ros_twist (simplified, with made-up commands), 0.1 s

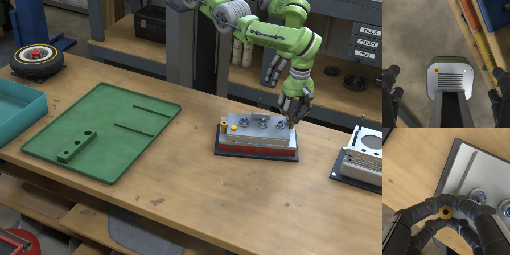R 630 -151 91, 0 0 -100, -28 -96 0, 0, tips 19 -4 145, 18 3 145, -18 5 145, -18 -5 146. L 387 46 53, 0 0 -100, 0 -100 0, 126, tips 18 74 147, 18 -74 147, -18 -74 147, -18 74 147. Base. Camera 1514 -1118 984, -67 45 -60, 54 84 2

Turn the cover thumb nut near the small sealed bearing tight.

right_twist: {linear: {x: 0.004, y: 0.006, z: -0.001}, angular: {x: 0.03, y: -0.03, z: -2.23}}
right_gripper: {position: 0.000}
right_thumb: {thumb_x: 0.000, thumb_y: 0.000, thumb_z: 0.000}
right_index: {index_x: 0.000, index_y: 0.003, index_z: 0.009}
right_middle: {middle_x: 0.000, middle_y: 0.000, middle_z: 0.000}
right_ring: {ring_x: 0.000, ring_y: 0.000, ring_z: 0.000}
left_twist: {linear: {x: 0.000, y: 0.000, z: 0.000}, angular: {x: 0.00, y: 0.00, z: 0.00}}
left_gripper: {position: 0.126}
left_thumb: {thumb_x: 0.000, thumb_y: 0.000, thumb_z: 0.000}
left_index: {index_x: 0.000, index_y: 0.000, index_z: 0.000}
left_middle: {middle_x: 0.000, middle_y: 0.000, middle_z: 0.000}
left_ring: {ring_x: 0.000, ring_y: 0.000, ring_z: 0.000}
cmd_vel: {linear: {x: 0.000, y: 0.000}, angular: {z: 0.00}}
